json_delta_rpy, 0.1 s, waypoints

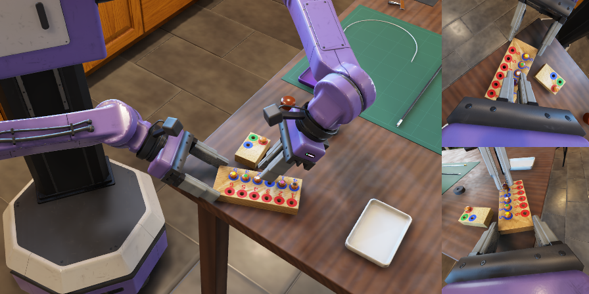R 461 297 821, 45 74 -50, 85 -52 0, 69. L 502 384 859, -14 -48 -87, -96 27 0, 13. Camera 1019 105 1564, -63 23 -74, 33 94 1

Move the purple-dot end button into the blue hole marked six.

{"right": {"position": {"x": -0.1, "y": 0.3, "z": -3.1}, "rotation": {"roll": -0.2, "pitch": 0.0, "yaw": -0.7}, "grip": 0.63}, "left": {"position": {"x": -0.7, "y": -0.1, "z": -8.2}, "rotation": {"roll": 0.0, "pitch": -0.2, "yaw": -0.4}, "grip": 0.00}}
